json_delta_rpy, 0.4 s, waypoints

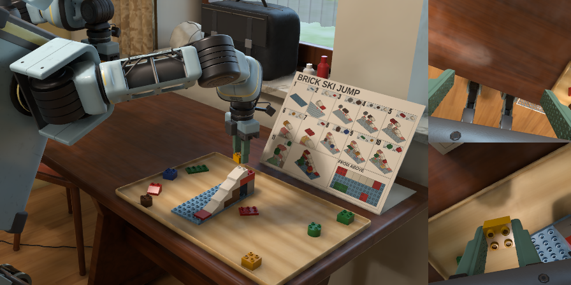R 582 -367 66, 1 -1 -100, -40 -92 0, 31. L 431 32 245, 0 0 -100, 0 -100 0, 110. Base. Camera -590 -1145 711, 74 55 -39, 60 -80 2

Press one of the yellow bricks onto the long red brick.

{"right": {"position": {"x": -60.9, "y": -59.1, "z": 44.9}, "rotation": {"roll": 0.2, "pitch": 0.5, "yaw": 15.6}, "grip": 0.00}, "left": {"position": {"x": -0.3, "y": -0.5, "z": 0.1}}}
